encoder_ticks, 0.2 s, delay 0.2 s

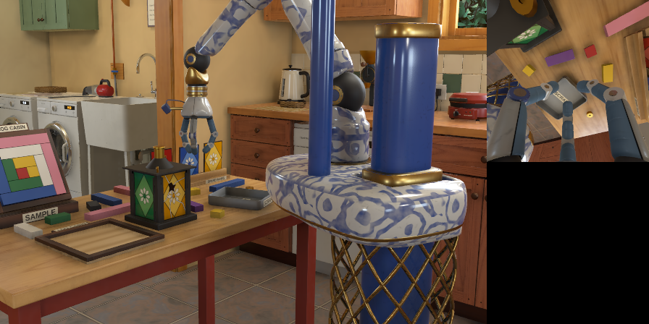R joints -29 25 10 112 0 45 73, 384 264 164, -6 4 -100, 81 -58 -7, 34, tips 0 -25 146, 22 12 147, -22 12 146. Torso joints 573. Base. Camera -1143 913 441, 87 -46 -19, -46 -89 0
1720,2331,2157,3320,2047,2557,2877,34,0,-25,146,22,12,147,-22,12,146,573,0,0,2048

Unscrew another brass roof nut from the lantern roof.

1561,2351,2116,3176,2084,2683,3368,34,0,-25,146,22,12,147,-22,12,146,573,0,0,2048
